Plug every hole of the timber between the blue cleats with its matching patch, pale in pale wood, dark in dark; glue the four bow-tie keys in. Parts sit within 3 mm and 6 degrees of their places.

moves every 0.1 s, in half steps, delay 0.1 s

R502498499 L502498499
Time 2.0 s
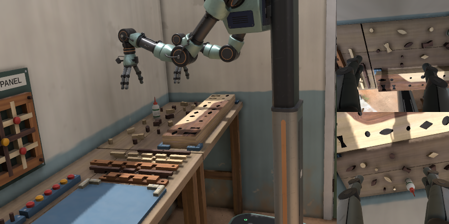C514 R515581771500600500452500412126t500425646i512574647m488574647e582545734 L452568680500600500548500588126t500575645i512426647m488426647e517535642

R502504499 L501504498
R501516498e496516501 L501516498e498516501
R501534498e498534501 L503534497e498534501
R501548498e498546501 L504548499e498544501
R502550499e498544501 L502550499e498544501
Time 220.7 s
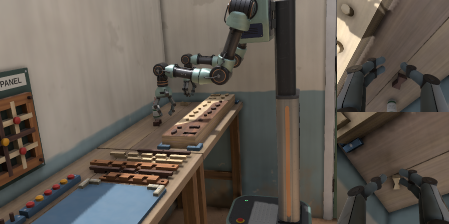C514 R526617833501600500430500429026t500478646i512521646m488522647e601561799 L486616708501600500401501483032t500525645i512476646m488476646e561565676

R450512530 L444518607501548502500
R465508522 L457514584501540502500
R479504514 L470508558501528502500
R491500507 L488504530501514502500
L497500511
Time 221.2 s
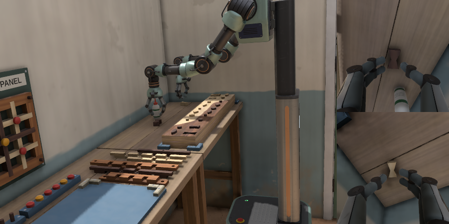C514 R516620839500600500430500429026t500478646i512521646m488522647e587552803 L474620731500600499402500518032t500525645i512476646m488476646e545552693

R501496498501500502500 L502500499502502499500
hold
L501498496500500500500
hold
hold
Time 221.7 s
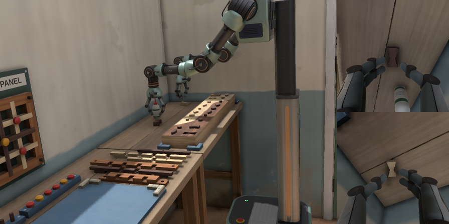C514 R515620839500600500430500429026t500478646i512521646m488522647e586552803 L473620731500600500402500519032t500525645i512476646m488476646e543550694

R504510499 L506510498
R505528496 L505528496
R505540496 L505540495500498500500
R501542498t500501500m500498500 L503542495t500499500
R501534498t500505500i500495500m500494500 L503534497t500495500i500504500m500505500
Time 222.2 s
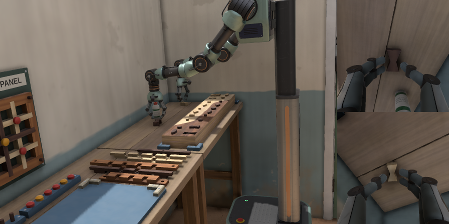C514 R516626839500600500430500429026t500478646i512521646m488522647e586551803 L474626731500600500402500518032t500525645i512476646m488476646e543550694

R503524497 L503524497
R503512497t500505500m500494499 L503510497t500495500i500504500
Rt500505500i500495500m500494499 L503502497t500495500i500504500m500505500
Rt500505500i500495500m500494500 Lt500495500i500504500m500505500
Rt500501500m500499500 Lt500495500i500504500m500505500
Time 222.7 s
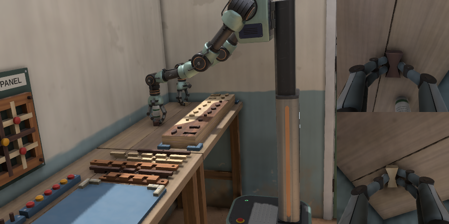C514 R516631839500600500430500429014t500484646i512516647m488515647e584550803 L474631731500600500402500518020t500519645i512481646m488482647e541549694

R505490496500498500500t500503498i500499499m500498499 L502490493500498500500t500499500i500499500m500501500
R511478493500496500500t500506497i500497498m500496498 L505482486500494500500t500497498i500502499m500502499
R521462486501494502500t500507497 L511468472500486500500t500494497i500504498m500504498
R534448474499492502500i500496499m500495498 L518456453498478501500
R549438466497488503500 L524450437496472501500i500505499
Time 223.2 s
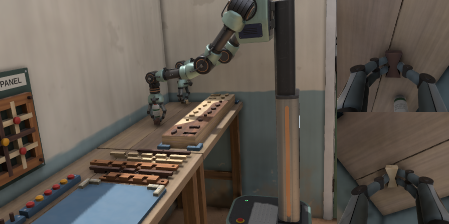C514 R519625837499600500433499426013t500485645i512515646m488514647e591556801 L476625726500600499400500509017t500517645i512482646m488483646e547554691

R561432456497484505500 L526444420496464499500t500495499m500504499
R569434450497480505500 L529442409496456499500i500504499
R581446438496476507500 L532444398494450500500
R591464431496474507500 L534452391494448502500
R599480429496472507500 L537464384494444502500
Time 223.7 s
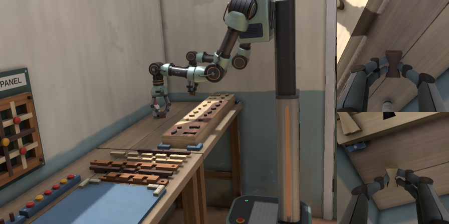C514 R535611825494600497446494416013t500485645i512515647m488514647e610564798 L482613705500600496403499475017t500517645i512482646m488483646e555562680

R600492427496472509500 L540480375492440502500
R583498440496476507500 L542492372492438502500
R557500457497484505500 L540498373493438504500
R530498479499492502500 L536500376493440504500
R510500491 L535500385493444504500
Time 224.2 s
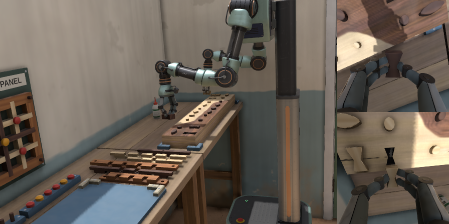C514 R555610810488599493464489407013t500485645i512515647m488514647e636567793 L492609673501599490429494429017t500517645i512482646m488483647e563567653

L529498409493456504500
L519498441495470504500
L510498470498482501500
L506498490
hold
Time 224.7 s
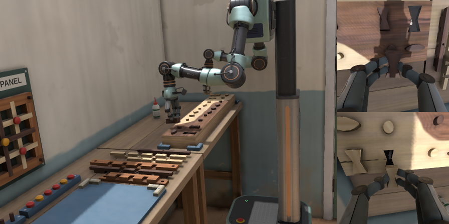C514 R555610810488599493464489407013t500485645i512515647m488514647e637567793 L497609656502599487453489412017t500517645i512482646m488483647e567562631

hold
hold
hold
R519504495500498500500
R536510488
R542516486501498502500
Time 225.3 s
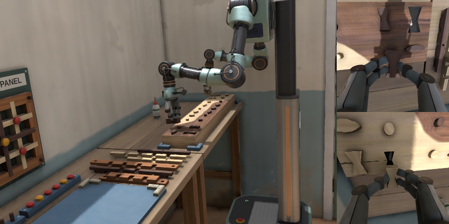C514 R557611809489599493465489407013t500485645i512515647m488514647e639567793 L497610656503599487453489412017t500517645i512482646m488483647e567561630

R532516489
R519516493
R508512498
R502510499
R502510499
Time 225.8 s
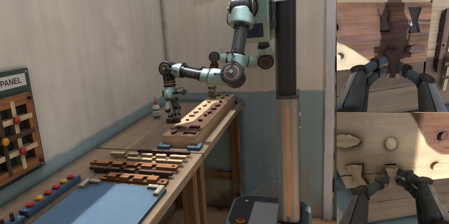C514 R563615807488599493465489407013t500485645i512515647m488514647e646566792 L497609656502599487453489412017t500517645i512482646m488483647e567561630

R504506501
R507504502
R505502505503500495500
R502504501507500488500
R498506499513500480500t500504499
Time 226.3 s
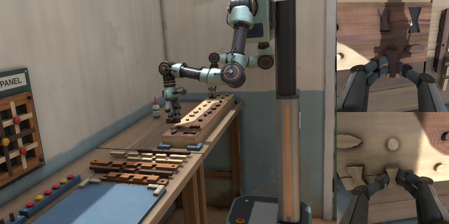C514 R563616808490599494465491407012t500485645i512515647m488514647e646566791 L498609656502599486453489412017t500517645i512482646m488483647e567561630

R496508495516500475500
R498510494510500485500
R501512498500500500500
hold
hold
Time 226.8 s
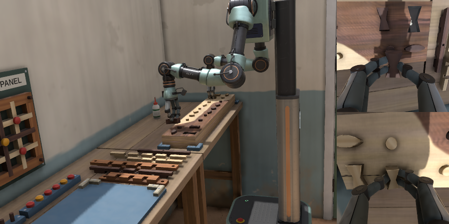C514 R562618807501600501465501407012t500485645i512515647m488514646e637569781 L497610656503599487453489412017t500517645i512482646m488483647e567561630

hold
Ri500495498
hold
R502496501
R502488501
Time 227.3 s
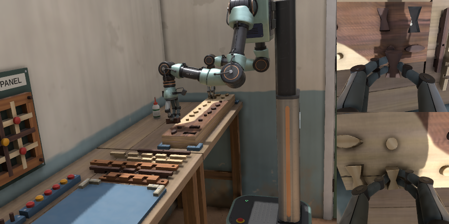C514 R562618807500600501465501407012t500485645i512515646m488514646e637569782 L497610656503599487453489412017t500517645i512482646m488483647e567561630

R502480501
R501474498t500504499i500497499m500497499
R495482481
R488494464
R490512472
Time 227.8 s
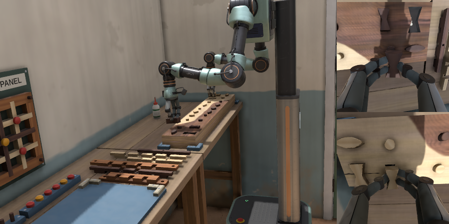C514 R562614805500600500464500407013t500484646i512515646m488514646e637569781 L497609656502599486453489412017t500517645i512482646m488483647e567561630

R497522488
R502522499
R502512501t500503499i500498499m500498499
R502506501t500501500i500499500m500499500
R502504501t500499500i500501500m500501500
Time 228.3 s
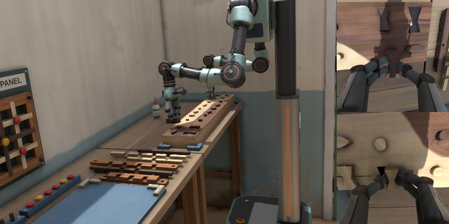C514 R561618802500600500465500407013t500484646i512515646m488514646e635570775 L497609656502599486453489412017t500517645i512482646m488483647e567561630

Rt500498500i500502500m500502500
Rt500496500i500504500m500504500
R502494499
R502488499t500497500i500504500m500504500
R502480499t500496499i500503500m500505500
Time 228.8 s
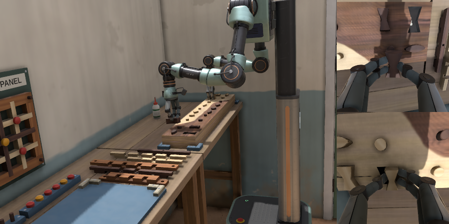C514 R561618802500600500465500407020t500480646i512518646m488517646e635570775 L497609656503599487453489412017t500517645i512482646m488483647e567561630

R502472501
R502456499
R500444500i500501500
R500450500
R501464502t500501500
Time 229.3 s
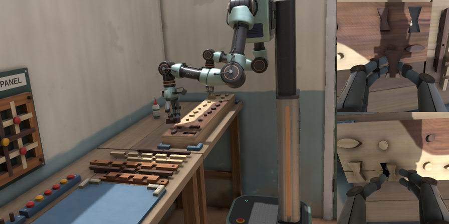C514 R560607802500600500464500407027t500477645i512521646m488522646e633570777 L497609656502599487453489412017t500517645i512482646m488483647e567561630

R502482499
R502494499500502500500
hold
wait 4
R501500502
hold
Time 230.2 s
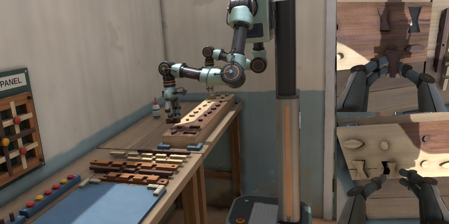C514 R560605802500600500464500407026t500478645i512521646m488522646e632570777 L497609656502599487453489412017t500517645i512482646m488483647e567561630

hold
hold
R504518501
R504536501500498500500
R504546501
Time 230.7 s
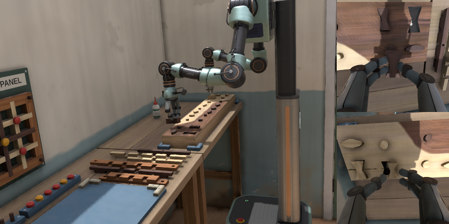C514 R560608802500600500464500407027t500478645i512521646m488522646e633570777 L497609656502599487453489412017t500517645i512482646m488483647e567561630

R502542499t500503500i500497500m500497500
R502530499t500504500i500496500m500496500
R502520499t500504500
Rt500504500i500496500m500496500
Rt500504500i500496500m500496500
